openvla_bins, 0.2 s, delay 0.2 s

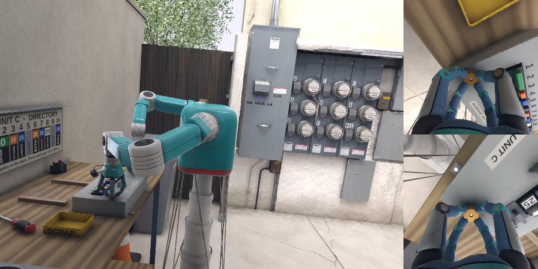R -335 188 1321, -11 98 17, -99 -13 8, 21, tips 0 -17 120, 18 0 120, 0 17 120, -16 0 120. L -350 233 1026, -8 98 17, -96 -3 -28, 21, tips 0 18 121, 18 0 121, 0 -16 121, -17 0 121. Base. Camera 521, 9 -98 -17

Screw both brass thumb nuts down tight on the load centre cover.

128 128 128 119 209 142 12 128 128 128 128 128 128 128 128 128 128 128 128 128 128 128 122 207 142 1 128 130 129 129 128 128 128 128 127 126 128 130 128 128 128
